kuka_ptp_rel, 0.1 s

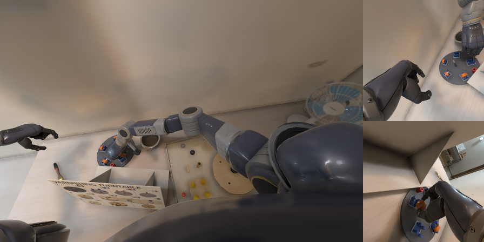R joints -21 58 -85 41 95 -40 -71, 409 244 94, 20 7 -98, -41 91 -2, 15, tips 15 25 124, 15 65 126, 7 45 63, -10 43 56, -22 42 51. L joints 80 73 -78 66 100 -73 -60, 482 481 280, 0 0 -100, -77 64 1, 27, tips 15 -18 124, 15 -75 125, 6 -44 74, -10 -40 66, -21 -39 59. Torso joints 689. Base. Head -17 57. Camera 101 -17 787, 52 -17 -84, -30 -95 0

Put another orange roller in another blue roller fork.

R: PTP_REL {A1 -2.98, A2 0.01, A3 2.15, A4 -4.67, A5 1.89, A6 -0.95, A7 -3.73}
R: GRIP(0.6)
L: PTP_REL {A1 0.00, A2 0.02, A3 -0.02, A4 0.10, A5 -0.03, A6 0.03, A7 0.10}
L: GRIP(26.4)
